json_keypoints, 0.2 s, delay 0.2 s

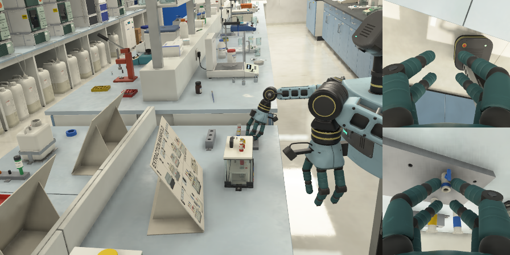R 298 -592 45, 42 3 -91, -7 100 0, 12, tips 19 -14 131, 19 14 131, -19 13 131, -19 -13 131. L 382 331 318, 0 0 -100, 0 -100 0, 30, tips 19 23 131, 19 -23 131, -19 -23 131, -19 23 131. Base. Camera 720 1002 798, -7 -92 -39, -99 11 -7
{"right": {"points": [246.8, -595.7, 153.9, 298.7, -607.9, 45.2, 296.5, -576.4, 45.3], "thumb": [19.0, -14.0, 130.7], "index": [18.6, 13.8, 131.1], "middle": [-18.6, 12.7, 131.1], "ring": [-18.6, -13.5, 130.9]}, "left": {"points": [382.3, 331.3, 437.5, 382.1, 306.5, 317.5, 382.0, 356.3, 317.6], "thumb": [18.6, 23.2, 131.2], "index": [18.6, -22.8, 131.3], "middle": [-18.6, -22.8, 131.0], "ring": [-18.6, 22.6, 131.3]}, "base": [0.0, 0.0, 0.000]}

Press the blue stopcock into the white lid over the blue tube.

{"right": {"points": [246.9, -595.7, 153.9, 298.4, -602.2, 45.2, 297.0, -582.2, 45.3], "thumb": [19.0, 0.0, 124.5], "index": [18.6, -9.0, 119.5], "middle": [-18.6, -9.3, 120.0], "ring": [-18.6, 8.6, 119.8]}, "left": {"points": [382.2, 331.6, 437.6, 382.0, 306.4, 317.6, 381.9, 356.7, 317.5], "thumb": [18.5, 23.4, 131.2], "index": [18.6, -23.2, 131.4], "middle": [-18.6, -23.2, 131.4], "ring": [-18.6, 22.9, 131.4]}, "base": [0.0, 0.2, 0.000]}
